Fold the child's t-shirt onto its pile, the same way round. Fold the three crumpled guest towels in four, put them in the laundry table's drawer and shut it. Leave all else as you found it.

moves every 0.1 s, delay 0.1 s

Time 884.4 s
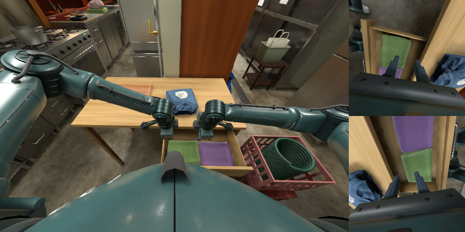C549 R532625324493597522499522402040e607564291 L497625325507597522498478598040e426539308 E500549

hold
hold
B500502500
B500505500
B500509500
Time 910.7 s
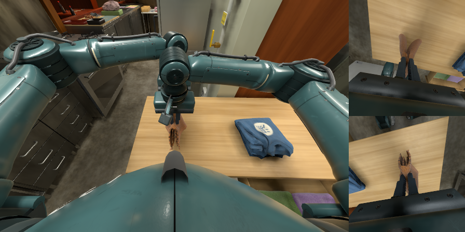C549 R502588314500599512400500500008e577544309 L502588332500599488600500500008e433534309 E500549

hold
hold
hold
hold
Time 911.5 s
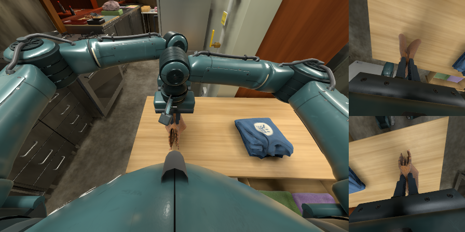C549 R502588314500599512400500500008e577544309 L502588332500599488600500500008e433534309 E500549

hold
hold
hold
hold
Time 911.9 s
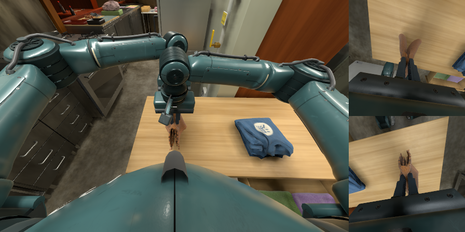C549 R502588314500599512400500500008e577544309 L502588332500599488600500500008e433534309 E500549

hold
hold
hold
hold
hold
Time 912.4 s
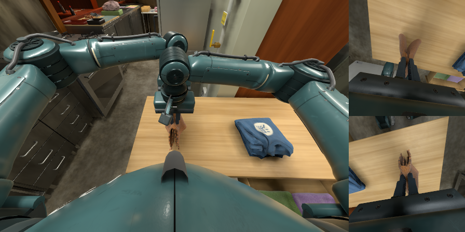C549 R502588314500599512400500500008e577544309 L502588332500599488600500500008e433534309 E500549

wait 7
R493500499 L493500499
R486500498 L486501498
R480500498500500499500 L480501498
R477500498 L478501498
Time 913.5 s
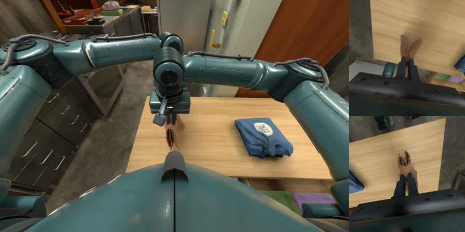C549 R497588313501599511400501500008e571544310 L497588332500599488600500500008e428534308 E500549

R475501497 L475501497
R473501496 L473501497
R471501497 L472500497
R471501497501500501500 L471500497e475498490
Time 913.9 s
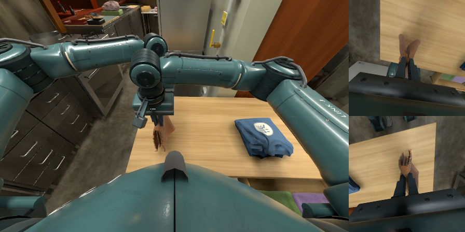C549 R485588312501599511400501500008e559544311 L485588330500599488600500500008e417535305 E500549

R471501496 L470501497e475499489
R470501496 L471501497e475501488
R471501497 L472501497e478499488
R473501497 L473501497e478500487
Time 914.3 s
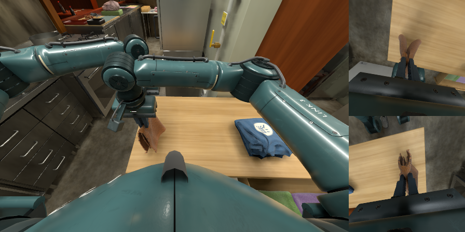C549 R472589310500599512400500500008e546544309 L472589329500599488600500500008e407535300 E500549

R475501497 L475500497
R476500497 L477500498
R480500498 L480500498
R484501498 L484500499
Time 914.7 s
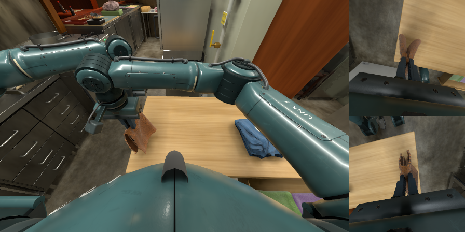C549 R462589309500599512400501500008e536543307 L462589328500599488600500500008e399536294 E500549

R491501499 L491500499
hold
hold
hold
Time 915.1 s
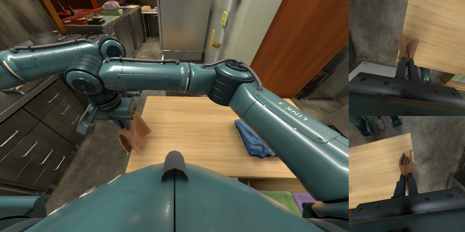C549 R460589309500599512400500500008e534543306 L460589328500599488600500500008e397536293 E500549

hold
hold
R500499499
hold
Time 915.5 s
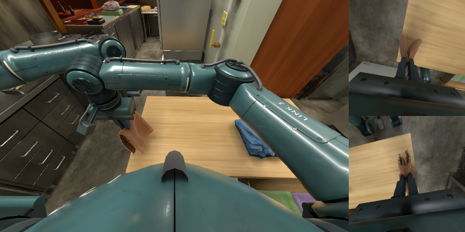C549 R460589309500599512400500500008e534543306 L460589328500599488600500500008e397536293 E500549

L500500500500500500500
hold
hold
B498500500
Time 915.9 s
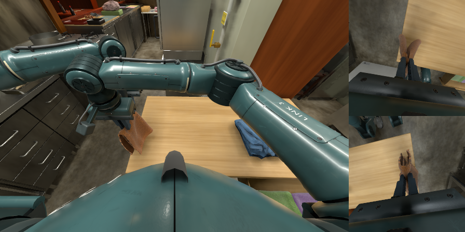C549 R460589308500599512400500500008e534543306 L460589328500599488600500500008e397536293 E500549

B490498500
B478495500
B466493500
B455491500
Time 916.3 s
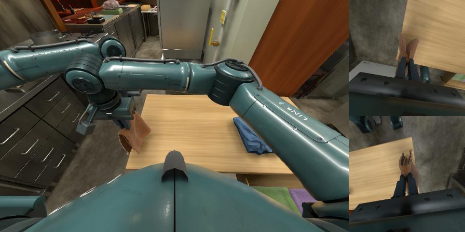C549 R460589308500599512400500500008e534543306 L460589327500599488600500500008e397536293 E500549

B447490499
B442489499
B439488500
B440487500
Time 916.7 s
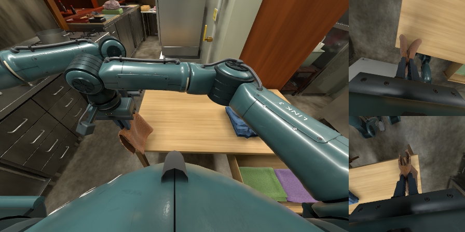C549 R460589308500599512400500500008e534543306 L460589327500599488600500500008e397536293 E500549

B443488499
B449490499
B457492500
B467494500
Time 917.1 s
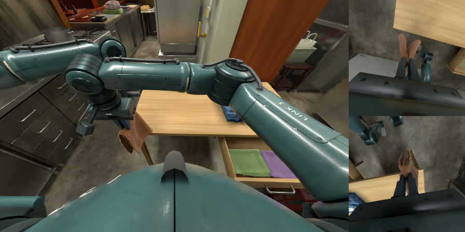C549 R459589309500599512400500500008e534543307 L460589328500599488600500500008e397536293 E500549

B479496500
B491498500
B499498500
L500501502 B501495500
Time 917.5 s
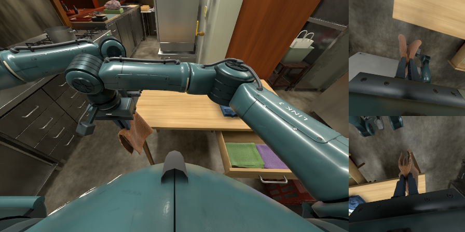C549 R460589309500599512400500500008e534543306 L460589328500599488600500500008e397536293 E500549

B501492500
B500488500
B499485500
B499482500
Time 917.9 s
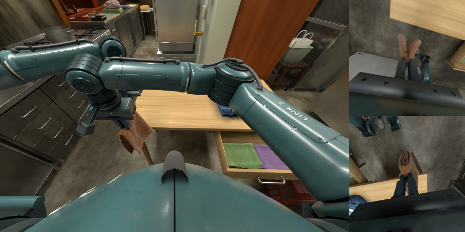C549 R460589309500599512400500500008e534543306 L460589328500599488600500500008e397536293 E500549

B500479500
B500475500
B500473500
B500471500
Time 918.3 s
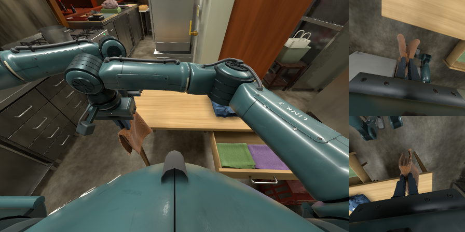C549 R460589308500599512400500500008e534543306 L460589328500599488600500500008e397536293 E500549

B500469500
B500467500
R501500500 B500465500
B500464500
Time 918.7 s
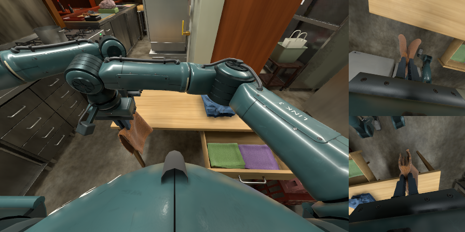C549 R460589309500599512400500500008e534543306 L460589328500599488600500500008e397536293 E500549

B500463500
B500462500
B500462500
B500462500
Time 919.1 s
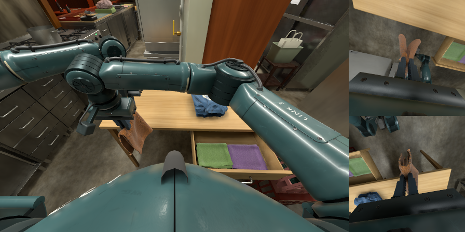C549 R460589309500599512400500500008e534543306 L460589328500599488600500500008e397536293 E500549

B500462500
B500463501
B500464501
B500465500
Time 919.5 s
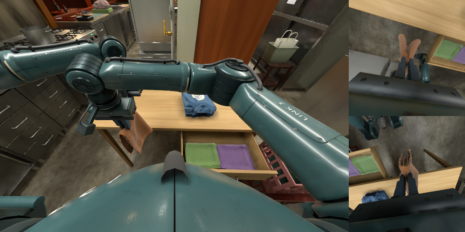C549 R460589309500599512400500500008e534543306 L460589328500599488600500500008e397536293 E500549

B500467500
B500469500
B500471500
B500473500
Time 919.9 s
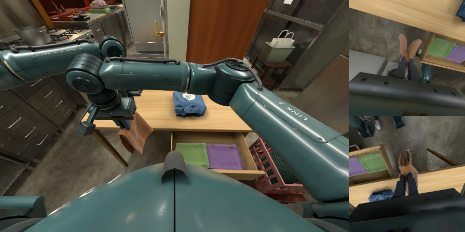C549 R460589309500599512400500500008e534543306 L460589328500599488600500500008e397536293 E500549

B500476500
B500479500
B500482500
B500485500
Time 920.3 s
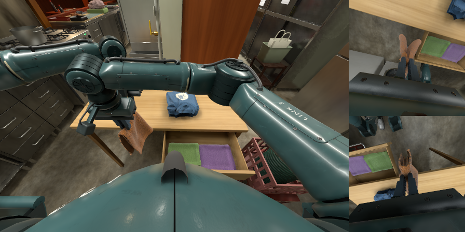C549 R460589309500599512400500500008e534543306 L460589328500599488600500500008e397536293 E500549

B500488500
B500492500
B500495500
hold
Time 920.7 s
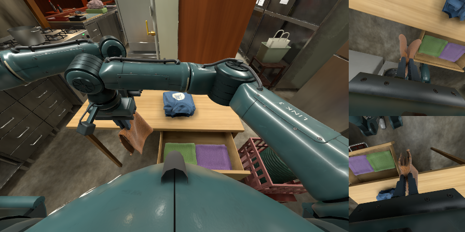C549 R460589309500599512400500500008e534543306 L460589328500599488600500500008e397536293 E500549

hold
hold
hold
hold
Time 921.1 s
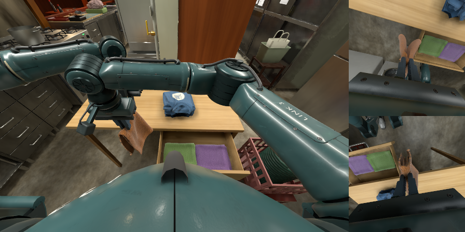C549 R460589309500599512400500500008e534543306 L460589328500599488600500500008e397536293 E500549

hold
hold
hold
hold
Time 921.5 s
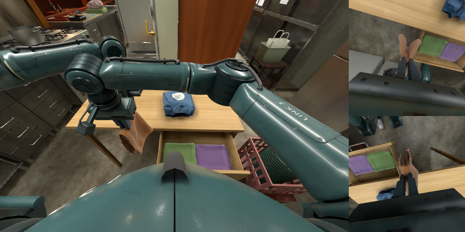C549 R460589309500599512400500500008e534543306 L460589328500599488600500500008e397536293 E500549

hold
hold
hold
hold
hold
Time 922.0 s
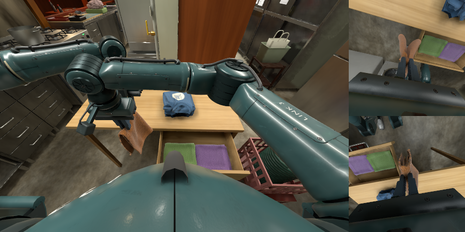C549 R460589309500599512400500500008e534543306 L460589328500599488600500500008e397536293 E500549

hold
hold
hold
hold
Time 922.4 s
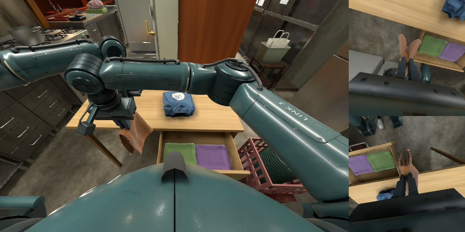C549 R460589309500599512400500500008e534543306 L460589328500599488600500500008e397536293 E500549

hold
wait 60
R499505500 L499505500
R499510499500500501500 L499510499
R498513499 L498513499500500501500
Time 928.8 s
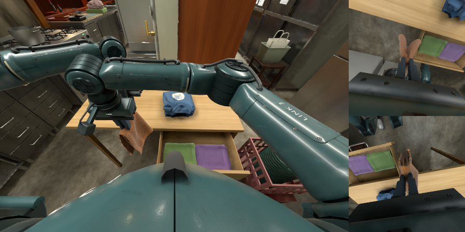C549 R459591309500599512400500500008e534544306 L459590328500599488600500500008e397537293 E500549

R499514500500500501500 L498514499
R499515499500500501500 L499515499500500501500
R499516499500500501500 L499516499
R500516500500500501500 L500516499500500501500
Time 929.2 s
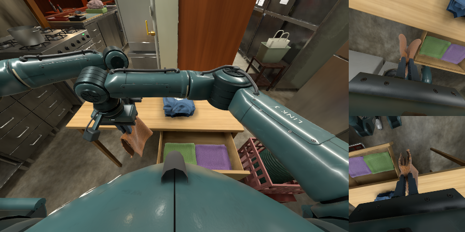C549 R459597308498599512400498500008e534548306 L459597327498599488600502500008e397540293 E500549

R500517500500500502500 L500517500
R500519499500500502500 L500519500500500502500
R501521499500500502500 L501520500500500502500
R502522500500500503500 L502522500500500503500
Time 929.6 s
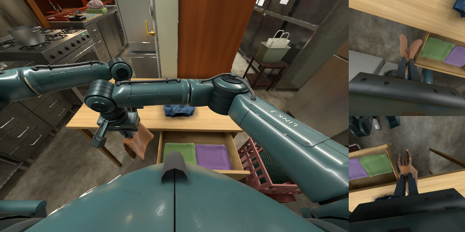C549 R459605308496599512400496500008e536553306 L459605327496599488600504501008e398544294 E500549

R503523500500500504500 L503523500500500503500e507506505
R505523500500500503500 L504523500500501503500
R506521499500500503500 L505521500501501503500
R507516500500500504500 L507517500501500504500
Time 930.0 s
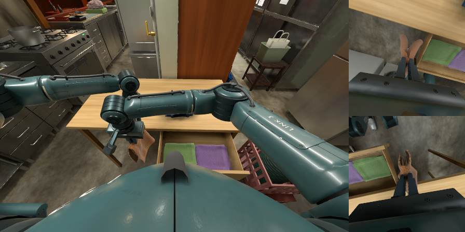C549 R461616308492599512400492499008e541560306 L460616327492599488600508500008e402548297 E500549

R510511500500500504500 L511512500501500504500
R516509500501501503500e521503504 L516508500501500504500
R521507499501501504500 L520507500501500504500
R525505500501500504500 L525506500501501504500
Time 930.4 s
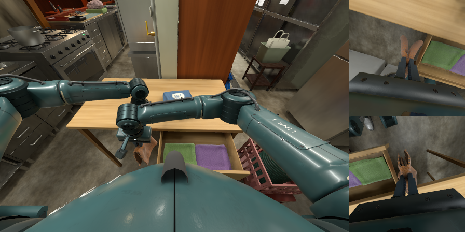C549 R466620308486598514401486500008e550562308 L466620327487599489599513501008e409550301 E500549

R528506500501500503500 L528505500501501505500e531501514
R528506500501500504500 L528505500502500505500e532500513
R528507500501500504500 L527506500502500504500e529501510
R525508500 L525508500
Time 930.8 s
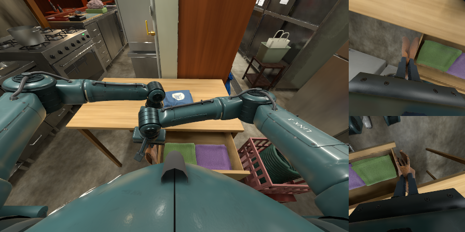C549 R478623308480597515402480499008e565563308 L478623327481598491598519501008e423550307 E500549

R523510500501501500500 L524510500501500501500
R522513499501501500500 L522512500502500501500
R522514499501500500500 L522514500
R522514500501500500500 L522514500501501500500
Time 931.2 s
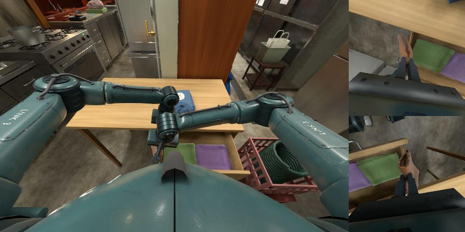C549 R489628308480596517402479500008e575566305 L489628327479598493598521501008e433555308 E500549

R521514500501500500500e520502494 L521514500502501500500
R521514500501500500500e519501494 L521514500
R521514500 L521514500501500500500
R521513500501501499500 L520514500501500499500
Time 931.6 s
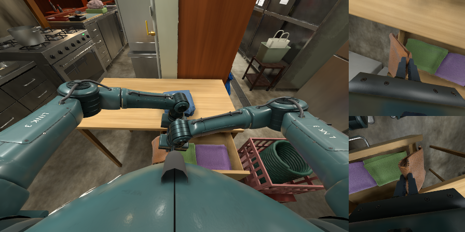C549 R498634308480596518402479499008e584567303 L499634327479598494598521501008e443559309 E500549

R521513500501501498500 L520513501501500498500
R520513500501500497500 L520513500501500498500
R520513500 L520512500501500498500
R519512500500500498500 L520512500501500498500
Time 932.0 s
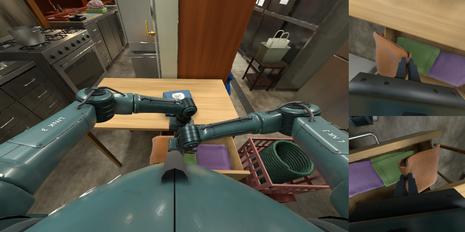C549 R508640308483596520402482499008e591569299 L508640327482598495598518501008e450563307 E500549

R519512500500500497500 L519512500501500498500
R518513500501500497500e509499496 L518512500501501498500
R517513500501500498500 L517512501501501497500
R517512500500500497500 L517512500501500497500
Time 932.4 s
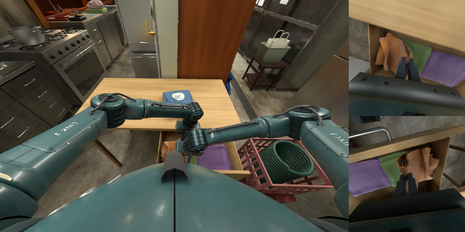C549 R516646308486597521401486499008e595569297 L516646327486599496599514500008e458567305 E500549

R516512499500500496500 L516512500500500496500
R515512499500501495500 L515512500500500495500
R514512500500501495500 L514512500500500495500
R512511500500500496500 L512511501501500495500
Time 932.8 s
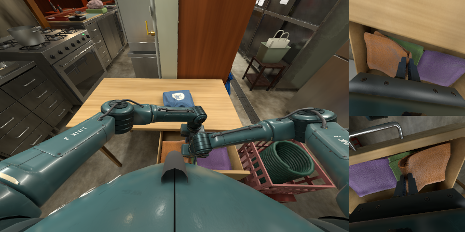C549 R523651308492597521400492500008e597570295 L523651327491600496600509501008e462571303 E500549

R511511500500500497500 L512511500501500495500
R510511500500500497500 L510511500500500496500
R509511500500500496500 L509511500500500496500e508504497
R508510500500500496500 L509510500500500496500
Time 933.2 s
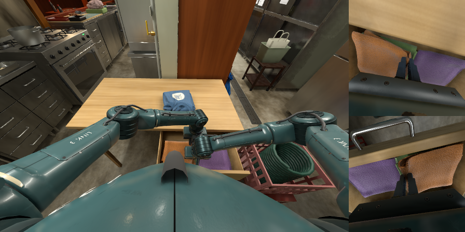C549 R528656308497598521400497500008e597572294 L527657327497600497600503501008e466574301 E500549

R506509500 L507509501500500497500
R504505499500500499500 L504505500
hold
R500500500 L500500500
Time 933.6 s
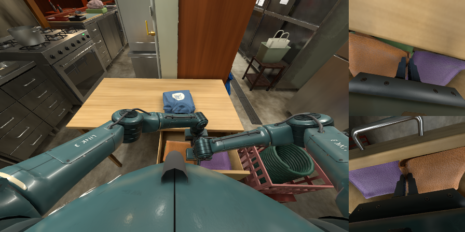C549 R530660308500598521400500500008e597573294 L530660327500600497600500501008e467575300 E500549

hold
hold
hold
R500500500500500500510 L501500500500500500510
hold
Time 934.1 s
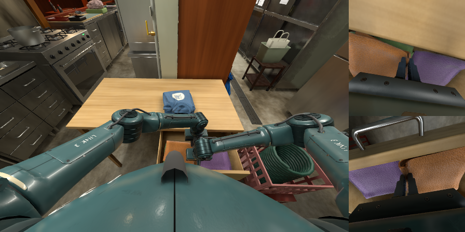C549 R530660308500598521400500500018e597573294 L530660327500600497600500501015e468575299 E500549

R501500500 L501500500500500500505
hold
R501500500500500500512 L501500500500500500510
hold
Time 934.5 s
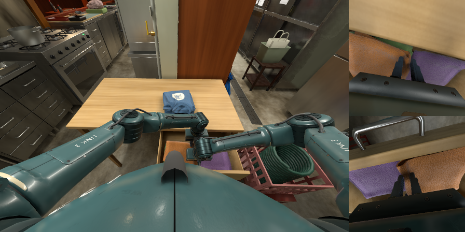C549 R530660308500598521400500500027e598573294 L530660327500600497600500501029e468575299 E500549

hold
hold
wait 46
R501500500500500500510 L501500500500500500510
hold
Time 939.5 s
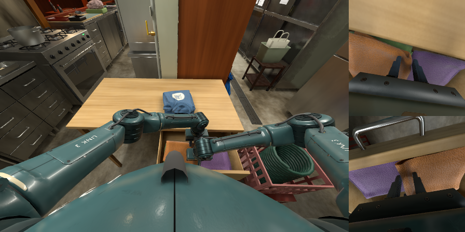C549 R530660308500598521400500500034e598573294 L530660327500600497600500501036e468575299 E500549

hold
hold
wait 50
R500496500 L500496500
R500489500e501491504 L500489500
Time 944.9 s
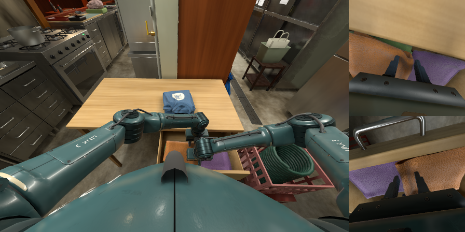C549 R531659308500598521400500500040e598572294 L531659327500600497600500501040e468575299 E500549

R500482500 L500483500
R500478500 L499479500
R501475500 L500475500
R501473499 L500473500
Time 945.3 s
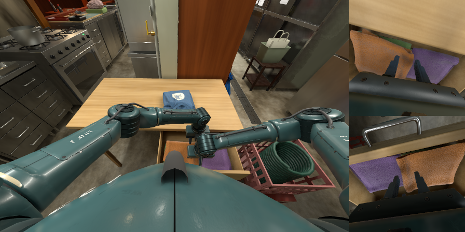C549 R531649308500598521400500500040e600567295 L530650327500600497600500501040e465571303 E500549

R501471499 L499472500
R501471497 L498471499
R501471495e505483502 L497471499e490483507
R503472494 L498472499e493481507
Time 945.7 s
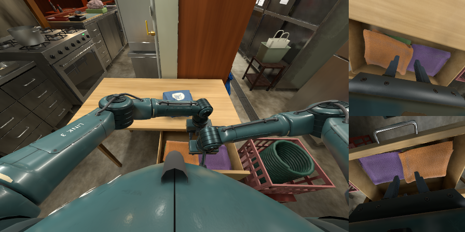C549 R531636307499598521400499500040e603560295 L530637327500600497600500501040e461564306 E500549

R504474493 L497473499e493484506
R503476492 L497475498
R503478493 L497478498
R503481493 L497481498
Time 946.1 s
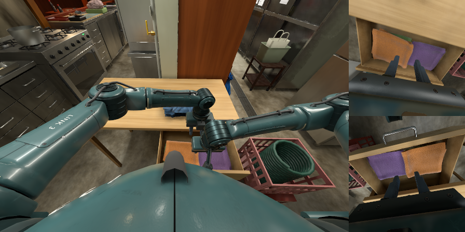C549 R533625304500598521400500500040e606554295 L529625326500600497600500501040e457557308 E500549

R502487495 L498487499
L499495500
hold
hold
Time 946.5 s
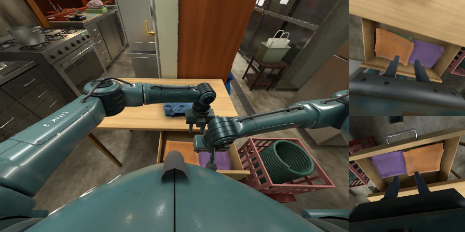C549 R533622302500598521400500500040e607553294 L528622326500600497600500501040e456556308 E500549

L500500500
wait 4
R499504501500500500497 L501504500500500500497
R500508501500500499493 L503508499500500500493
R500511501 L504511499
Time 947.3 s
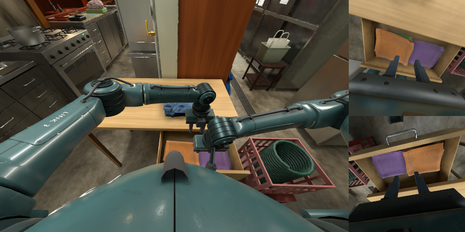C549 R533623303500598521400500500033e606554294 L528623326500600497600500501034e457557308 E500549

R500512501500500500495 L504512499500500500495
R500514502 L504514499
R500515502500500500494 L504515499500500500494
R500516501 L504516499
